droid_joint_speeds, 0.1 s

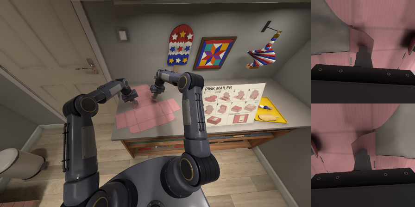R joints 6 59 1 56 -6 66 -5, 631 -207 50, -1 27 -96, 4 -96 -27, 0. L joints -13 70 11 51 -17 62 28, 623 -36 49, 1 -26 -96, 5 -96 26, 0. Torso joints 491. Base. Head -18 50. Camera 48 -25 701, 61 -20 -77, -31 -95 0

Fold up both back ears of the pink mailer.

[0.15, 0.18, 0.17, 0.00, 0.18, -0.15, -0.13, 1.00, 0.17, 0.15, 0.15, 0.07, 0.12, -0.36, -0.17, 1.00, 0.000, 0.000, 0.000, 0.00, 0.00, 0.00]
